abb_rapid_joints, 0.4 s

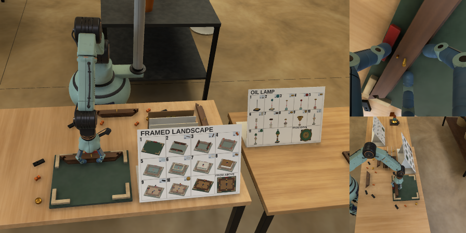R joints 5 31 98 0 49 -4, 471 -42 36, -11 0 -99, 99 -1 -11, 51, tips 0 -35 147, 28 17 146, -28 17 146. Torso joints 266. Base. Camera 1522 48 1221, -72 18 -67, 17 98 8
MoveAbsJ [4.6,31.3,97.9,0.1,49.0,-4.3], vmax, fine, tool0;
g_MoveTo 51.1;
Set_thumb [0.0,-35.2,146.9];
Set_index [28.0,16.8,146.1];
Set_middle [-27.9,17.1,146.2];
Set_torso [266.3];
Set_base [0.0,0.0,0.0];

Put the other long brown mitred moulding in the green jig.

MoveAbsJ [4.6,31.0,97.8,0.1,49.4,-4.3], vmax, fine, tool0;
g_MoveTo 53.1;
Set_thumb [0.0,-34.9,146.8];
Set_index [30.3,17.6,146.8];
Set_middle [-29.7,17.1,147.0];
Set_base [-0.2,0.1,0.0];
